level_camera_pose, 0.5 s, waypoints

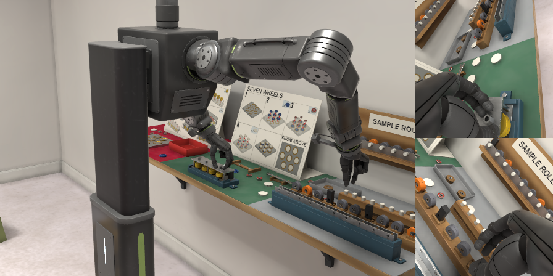R 396 488 1331, 0 100 0, 60 0 80, 16, tips 12 25 104, 20 54 105, 5 54 106, -8 33 55, -18 33 50. L 50 573 1707, -1 100 -1, -97 -1 26, 18, tips 13 -24 104, 20 -55 105, 6 -55 105, -8 -34 56, -18 -33 50. Base. Camera 640, 0 27 96, 100 -1 0
R599622583500600500560500580016t500500500i500500500m500500500r500500500l500500500 L512643677499600499403499526018t500500500i500500500m500500500r500500500l500500500 B500500500

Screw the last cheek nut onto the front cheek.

L513643677501600500402501520018
